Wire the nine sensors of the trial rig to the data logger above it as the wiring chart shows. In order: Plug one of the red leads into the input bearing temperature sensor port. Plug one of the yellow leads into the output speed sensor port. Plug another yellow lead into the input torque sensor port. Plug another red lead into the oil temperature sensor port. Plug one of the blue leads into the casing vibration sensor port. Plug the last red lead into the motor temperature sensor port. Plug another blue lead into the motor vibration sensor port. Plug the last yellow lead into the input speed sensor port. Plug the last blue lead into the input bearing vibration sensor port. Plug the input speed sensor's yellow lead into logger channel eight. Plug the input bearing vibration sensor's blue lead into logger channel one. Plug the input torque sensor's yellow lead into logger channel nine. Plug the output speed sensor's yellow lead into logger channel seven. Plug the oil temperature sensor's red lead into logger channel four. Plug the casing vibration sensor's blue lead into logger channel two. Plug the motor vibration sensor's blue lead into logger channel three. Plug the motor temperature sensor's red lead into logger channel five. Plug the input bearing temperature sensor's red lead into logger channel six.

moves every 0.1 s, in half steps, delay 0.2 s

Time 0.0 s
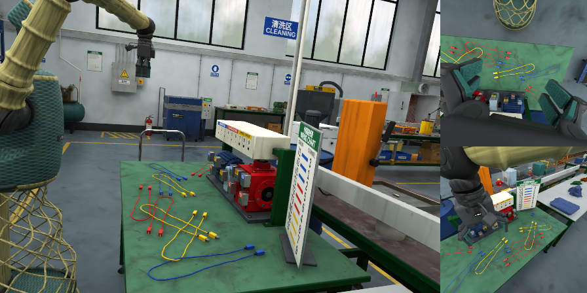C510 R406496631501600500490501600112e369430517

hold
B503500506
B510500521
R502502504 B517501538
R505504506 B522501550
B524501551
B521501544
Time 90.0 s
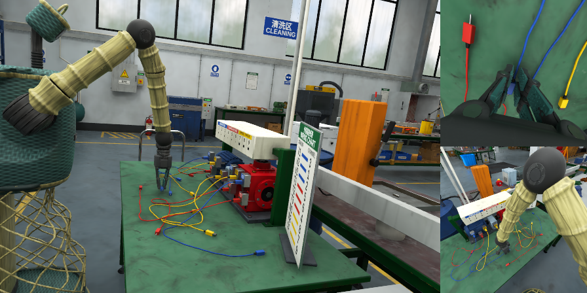C510 R441617615504599490594500533013e413451572

R603442441501418502500e540514336
R604450440500414500500e538530341
R599454443501414497500e531540349
R596456446501418497500e525546363
R596458446499422498500e520552377
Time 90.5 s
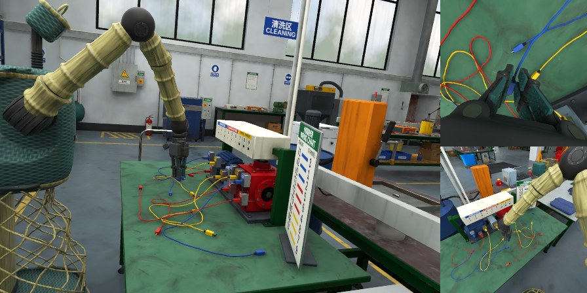C510 R468599600509600496543500590013e423456529

R601458446499424498500e517556389
R602464453499432498500e518558413
R598478468499444498500e523556447
R584492486499460498500
R556502501499480498500
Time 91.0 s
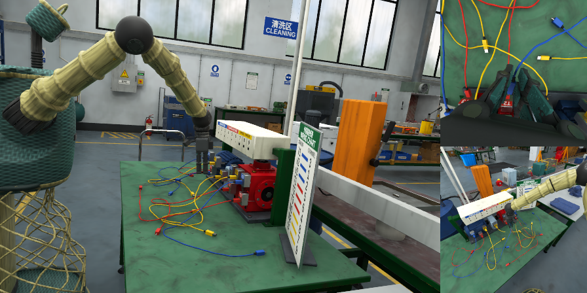C510 R492589588510600502484500599013e429471503

R529506508501492497500
R510502506
R501500502
hold
hold
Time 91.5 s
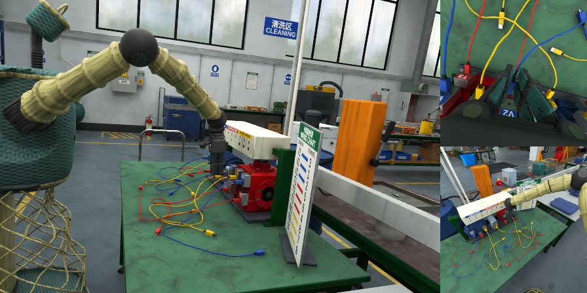C510 R503590588510599503469500595013e432475504

R500500504
R504500507
R506500508
R508498507
R508498507
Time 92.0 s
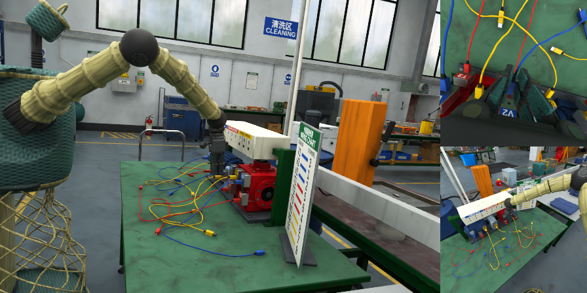C510 R504590589510599503469500595013e433475505

R509498509
R507500510
R507500510
R507498510
R509498509500502500500
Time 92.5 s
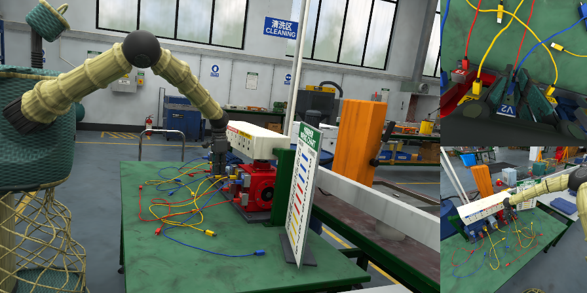C510 R506590591510599503469500595013e434476507

R510500506
R509500505e505510502
R508498503
R511498504
R513500505
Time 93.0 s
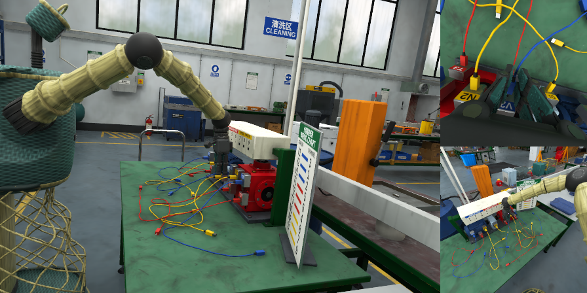C510 R508590593510599503471500596013e435478509

R515500504
R515500504
R515500504
hold
hold
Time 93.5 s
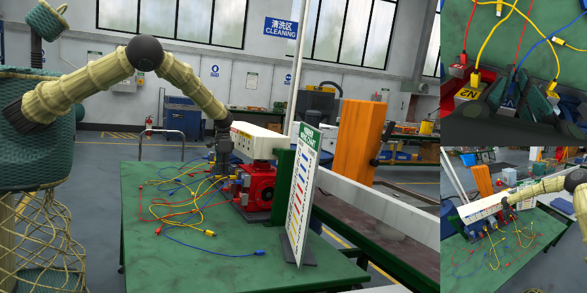C510 R510590593509600503470500595013e436479510

R501500502500500500500
R496500500
hold
R496500500
hold
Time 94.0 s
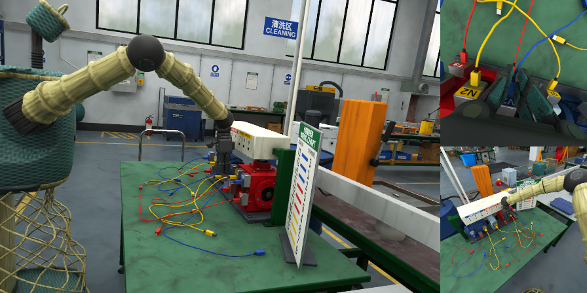C510 R511590593510599503470500596013e436478510

hold
R498498501500500500500
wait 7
R498498501500500500523
hold
hold
R500500500
R497498499
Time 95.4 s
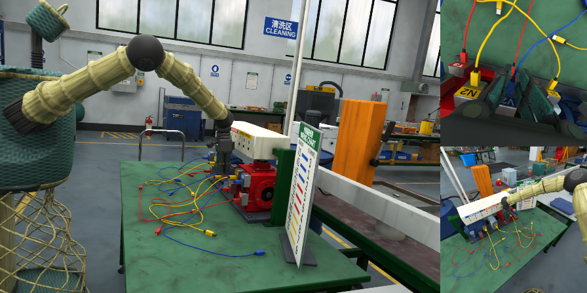C510 R510589593510599503471500596035e436478510

R489490496
R477480498500504500500
R453472509500522500500
R437476526498542501500e475448526
R431502549498564501500e482448562
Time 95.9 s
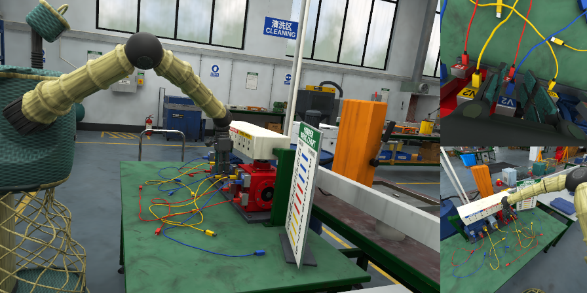C510 R507587593510599503474500597036e432473510

R433530564499578503500e487454597
R441544567499584503500e491462614
R448544561500584500500e490470616
R450546558500584500500e490478616
R451552555500584500500e491490618
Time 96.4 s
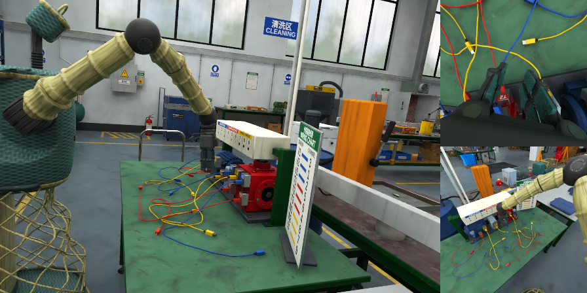C510 R490592607509600496539500592036e428461535

R457564552498584501500e493502617
R460574546500582500500e497518613
R473582531500570500500e505530593
R486580516500554500500e512538570
R496560506500530500500e513532540
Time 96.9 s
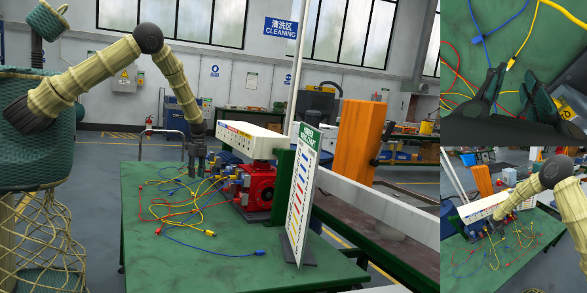C510 R478609620504599490592500538036e427464565

R498536501500512500500
R497514499
hold
hold
hold
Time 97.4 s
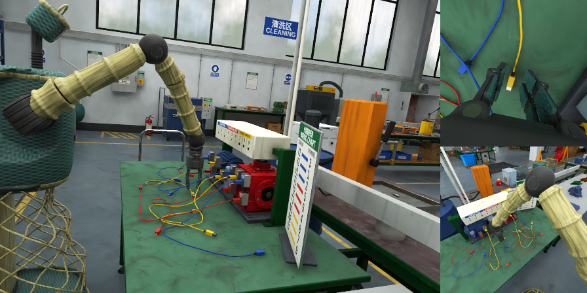C510 R477621621502599489598500519036e429469571

hold
R498512501500498500500
R497526499500494500500
R499530498
R499522498
hold
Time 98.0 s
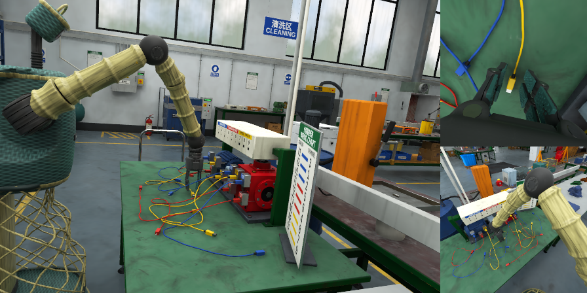C510 R477624621502599490598501522036e430471573

R498502501
hold
R500500500502500499464
R500500500
R500500500
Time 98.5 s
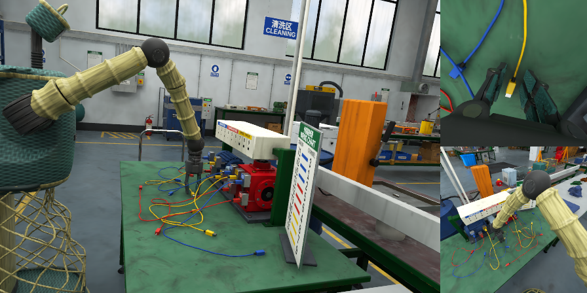C510 R477626621502599490598500522034e430472573

hold
hold
hold
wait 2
R500486500
R500466500e492480484
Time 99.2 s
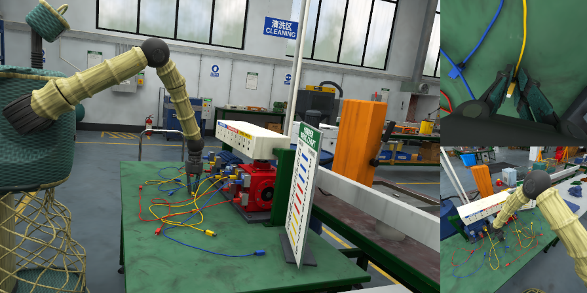C510 R477626621502600490598500522013e430472573

R500436500500494500500e483462470
R501408497500484500500e474448457
R505384493498466501500e470440434
R512376483498448501500e474444410
R527384456500434500500e485460383
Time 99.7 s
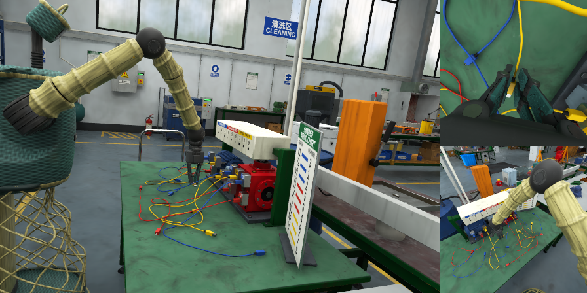C510 R477603620505599491592500540013e425461563

R545398429500424500500e494480360
R554410416500418500500e498498350
R557414412500416500500e497510348
R557412412498414501500e495520353
R557412412498416501500e491528364
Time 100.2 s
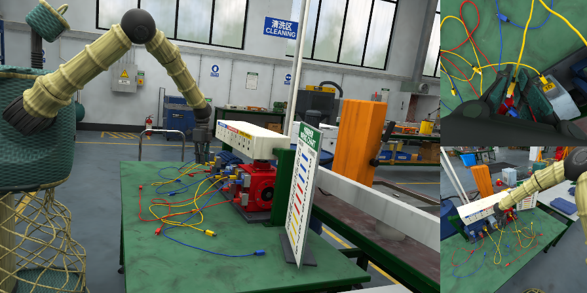C510 R488579603509599496548499588013e423456526

R557416412500422500500e489532376
R559420416500428500500e489534396
R565436433499442498500e501534433
R571458454497458499500e515534471
R558484483497476499500
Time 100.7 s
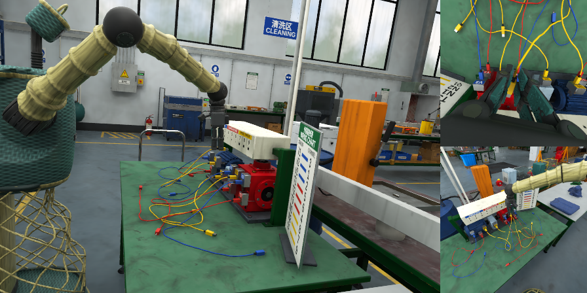C510 R505557581510599503481499598013e421464496

R538502501
R517506507499498498500
hold
hold
hold
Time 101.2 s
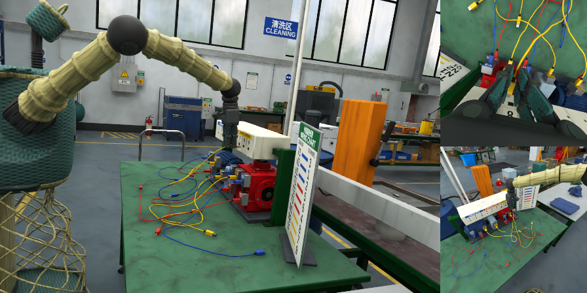C510 R514556579510599503470500595013e424468497

hold
hold
hold
R501498502
R504498507
